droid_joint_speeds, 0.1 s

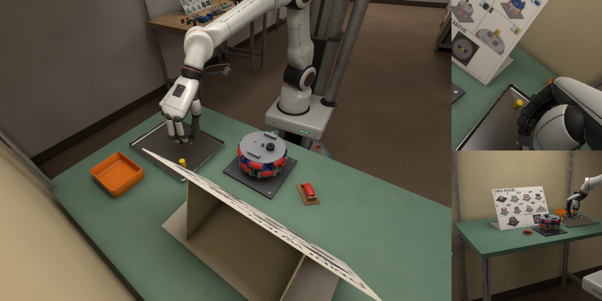R joints 23 11 96 6 47 -42, 661 -190 66, -1 1 -100, 100 -8 -1, 14, tips 20 49 176, 33 83 177, 9 85 178, -15 61 79, -31 60 72. Torso joints 299. Camera 1068 231 555, -59 -40 -71, -52 85 -5

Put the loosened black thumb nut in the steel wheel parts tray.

[-0.02, 0.06, 0.17, 0.03, -0.32, 0.23, 1.00, 0.000, 0.000, 0.000, 0.000, 0.000, 0.000, 0.000, 0.000, 0.000, 0.000, 0.000, 0.000, 0.000, 0.000, 0.000, 0.000]
